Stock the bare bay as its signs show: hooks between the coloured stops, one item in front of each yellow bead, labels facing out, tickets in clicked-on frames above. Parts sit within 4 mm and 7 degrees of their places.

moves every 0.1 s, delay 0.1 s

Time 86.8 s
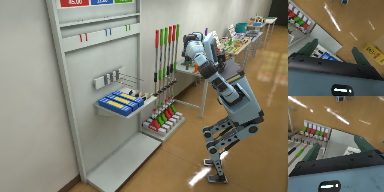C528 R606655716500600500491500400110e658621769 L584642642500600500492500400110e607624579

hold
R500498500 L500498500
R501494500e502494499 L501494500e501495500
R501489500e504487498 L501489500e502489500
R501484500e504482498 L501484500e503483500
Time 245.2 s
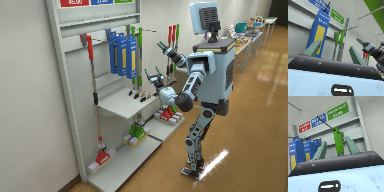C528 R535614731426440529536500593060e628679762 L515646652463440571589500546091e566666544

B499464500
B499466500
B499468500
B499471500
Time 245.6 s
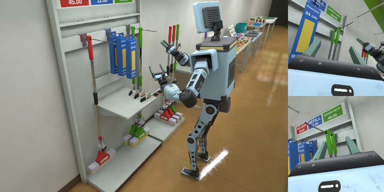C528 R544614744426440529536501593060e637679774 L524646665463440571589500546091e575666556

B500475500
B500479500
B500484501
B499490501
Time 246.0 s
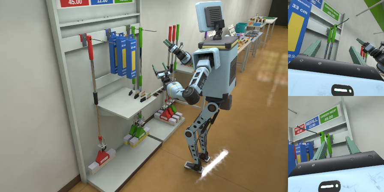C528 R550614754426440529536500593060e643679784 L531646675463440571589500546091e581666566

hold
hold
hold
hold
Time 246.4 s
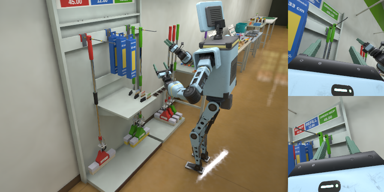C528 R552614755426440529536500593060e645679786 L532646676463440571589500546091e583666568

hold
hold
hold
hold
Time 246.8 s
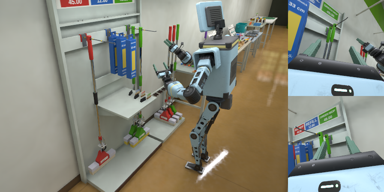C528 R551614755426440529536500593060e645679786 L532646676463440571589500546091e583666568

hold
hold
R502501508500502498500
R504502519501504495500
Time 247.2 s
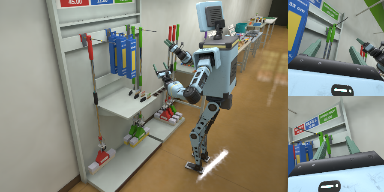C528 R551614755426440529536500593060e645679786 L532646676463440571589500546091e583666568

R508504534501508492500
R511505546501511489500
R512505551501512487500
R511504552501513488500
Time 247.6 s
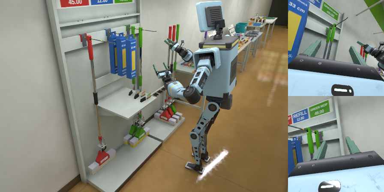C528 R554615768423448536546494589060e651677793 L532646676463440571589500546091e583666568

R507502548500515491500
R503500544499517495500
R500498540499518498500e493492502
R498497538498518499500
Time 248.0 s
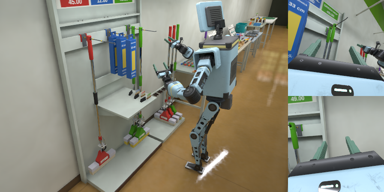C528 R557616792428459556565487575060e656672799 L532646676463440571589500546091e583666568

R498496538498519499500
R499496537498519499500
R499497537499518500500
R500497537499518500500
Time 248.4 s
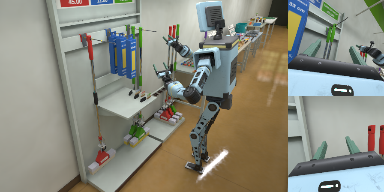C528 R557615808446461574583487554060e650669798 L532646676463440571589500546091e583666568

R502498536500519500500
R505499535501518501500
R509503534503517503500
R513505532506517504500
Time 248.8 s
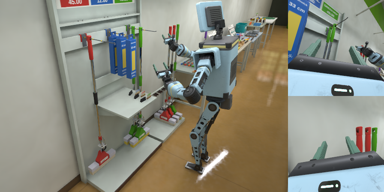C528 R558614824468460586595488529060e644666796 L532646676463440571589500546091e583666568

R515507532507517504500
R515506531507516504500
R515506531507517504500
R515506530507517504500
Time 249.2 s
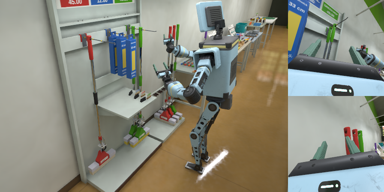C528 R564617838493449586600492503060e643664796 L532646676463440571589500546091e583666568

R515507530506516504500
R513507528506515503500
R510505521504512503500
R506503513503508502500
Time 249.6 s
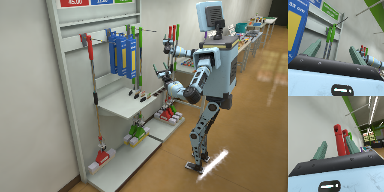C528 R570620851516441579598498479060e638660795 L532646676463440571589500546091e583666568

R503502506
R501501502
R501500501
hold
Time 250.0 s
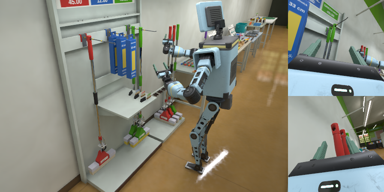C528 R571620853521440577597500474060e635658794 L532646676463440571589500546091e583666568

hold
hold
R502498507500500500492
R504495515
R507493522
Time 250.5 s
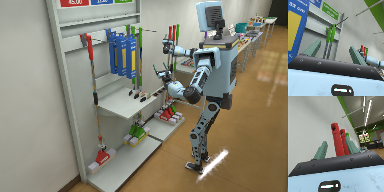C528 R572620854520440577597500475052e635657794 L532646676463440571589500546091e583666568

R508493526
R508495527
R507498525
R505501519
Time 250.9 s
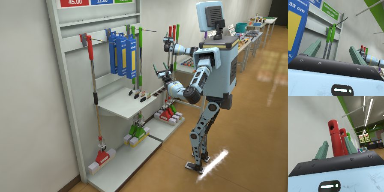C528 R575617865521440577597500474052e636653796 L532646676463440571589500546091e583666568

R503500513500500500460
R502500507499500500460
R501500503499500500460
R500500501500500500465
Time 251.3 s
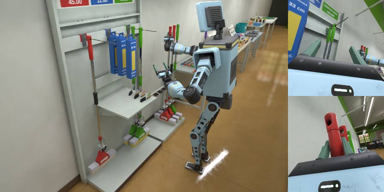C528 R576617871521440577597500474035e636651797 L532646676463440571589500546091e583666568

hold
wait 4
R500499500
R500498500
R501495500
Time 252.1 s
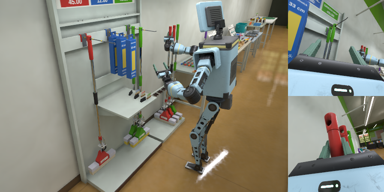C528 R576617871521440577597500474034e635651797 L532646676463440571589500546091e583666568

R502492499
R504489497
R506487495
R510485494
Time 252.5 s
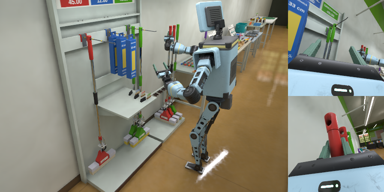C528 R577615871521440578597500474034e637651798 L532645676463440571589500546091e583666568

R514484491501499500500
R518484487501498500500e526508515
R522485485501498500500e529508515
R526483482501496500500e534509515
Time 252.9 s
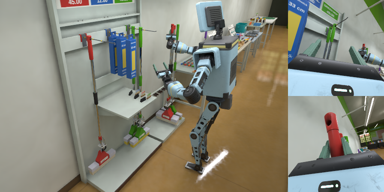C528 R583609867519440578597500476034e645655803 L532646676463440571589500546091e583666568

R528484479501494500500e538510515
R529484476501492500500e540508514
R528485473501490501500e539506511
R524485469502488501500e536504509
